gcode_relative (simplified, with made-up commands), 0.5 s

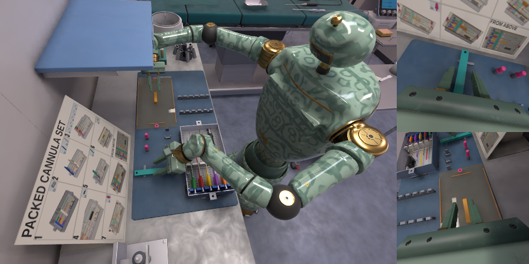R 596 -370 89, 14 69 -71, 98 -20 0, 26. L 685 14 50, 73 -16 -67, -21 -98 0, 40. Base. Camera 698 327 727, -27 -51 -82, -93 36 9

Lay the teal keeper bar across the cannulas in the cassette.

T1 G91 G1 X-0.1 Y-0.4 Z0.1
T2 G91 G1 X12.3 Y-3.0 Z-18.9
